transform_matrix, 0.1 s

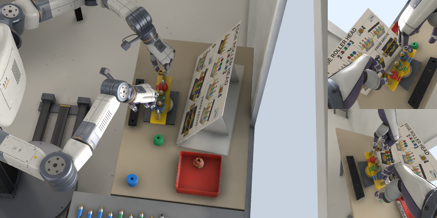R 570 35 139, 0 0 -100, 75 67 0, 46, tips 15 16 124, 23 78 125, 7 77 126, -10 40 66, -21 39 59. L 617 181 151, 0 0 -100, -88 48 0, 6, tips 17 -32 124, 16 -61 125, 7 -45 63, -10 -43 56, -22 -42 51. Base. Camera 798 -1005 1768, -8 53 -84, 99 13 -1
right matrix: -0.667 0.745 0.002 0.570 0.745 0.667 0.005 0.035 0.002 0.005 -1.000 0.139; gripper: 0.046; thumb: 0.015 0.016 0.124; index: 0.023 0.078 0.125; middle: 0.007 0.077 0.126; ring: -0.010 0.040 0.066; little: -0.021 0.039 0.059
left matrix: -0.475 -0.880 -0.003 0.617 -0.880 0.475 -0.004 0.181 0.005 0.001 -1.000 0.151; gripper: 0.006; thumb: 0.017 -0.032 0.124; index: 0.016 -0.061 0.125; middle: 0.007 -0.045 0.063; ring: -0.010 -0.043 0.056; little: -0.022 -0.042 0.051
base: 0.000 0.000 0.000

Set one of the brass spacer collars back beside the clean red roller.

right matrix: -0.680 0.734 -0.003 0.565 0.734 0.680 -0.003 0.025 0.000 -0.005 -1.000 0.137; little: -0.021 0.040 0.058
left matrix: -0.438 -0.899 -0.001 0.627 -0.899 0.438 -0.004 0.168 0.004 -0.001 -1.000 0.137; gripper: 0.000; thumb: 0.017 -0.040 0.122; index: 0.017 -0.053 0.123; middle: 0.007 -0.045 0.062; ring: -0.011 -0.043 0.056
